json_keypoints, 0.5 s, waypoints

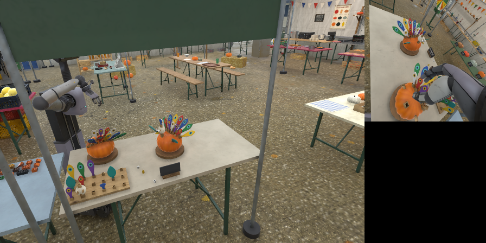R 363 -162 405, -4 21 -98, 90 -41 -12, 35, tips 12 15 105, 19 63 105, 5 63 105, -9 34 55. Base. Camera 1238 -1516 936, -16 89 -43, 99 15 -5
{"arm": {"points": [368.0, -187.4, 522.4, 338.6, -150.4, 408.7, 388.3, -173.0, 401.8], "thumb": [12.4, 15.4, 104.6], "index": [19.4, 62.8, 105.3], "middle": [4.9, 63.3, 105.1], "ring": [-8.7, 33.6, 55.4]}, "base": [0.0, 0.0, 0.000]}

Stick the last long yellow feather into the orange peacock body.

{"arm": {"points": [384.5, -382.6, 429.4, 369.6, -330.5, 318.8, 408.7, -368.1, 309.5], "thumb": [12.5, 14.8, 104.3], "index": [19.4, 62.4, 105.5], "middle": [4.9, 62.6, 104.9]}, "base": [-0.1, 0.1, 0.000]}
